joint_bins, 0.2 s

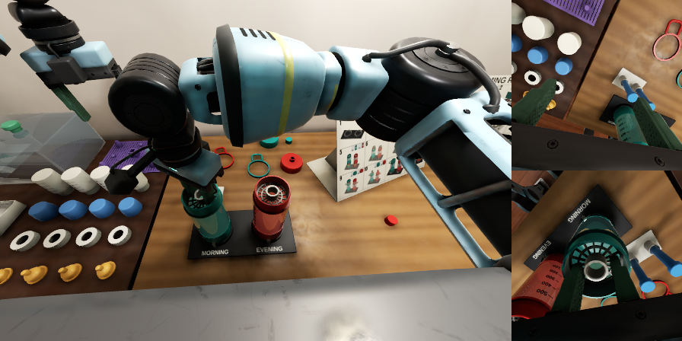R joints 125 -2 -88 95 101 -91 128, 369 99 213, 0 0 -100, 50 87 1, 32. L joints 132 46 -89 84 102 -105 -128, 541 302 305, 0 0 -100, 21 -98 0, 98. Torso joints 432. Base. Camera 176 -4 517, 63 -4 -77, -6 -100 0

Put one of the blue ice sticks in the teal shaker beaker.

129 128 130 128 129 127 128 96 128 127 129 129 129 128 129 227 128 128 128 128
